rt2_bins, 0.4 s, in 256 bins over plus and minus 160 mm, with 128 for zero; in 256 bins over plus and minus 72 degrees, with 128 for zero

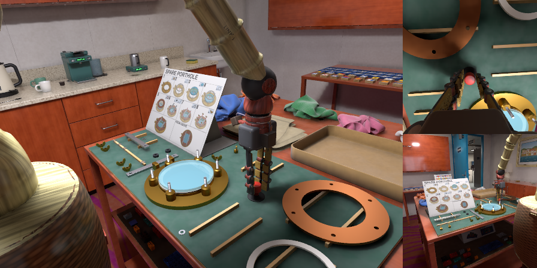R 584 -157 53, -4 -1 -100, -100 0 4, 31. Base. Camera 109 -586 487, 53 75 -40, 79 -61 -8

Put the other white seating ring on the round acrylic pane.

0 128 128 130 128 128 128 178 128 128 128
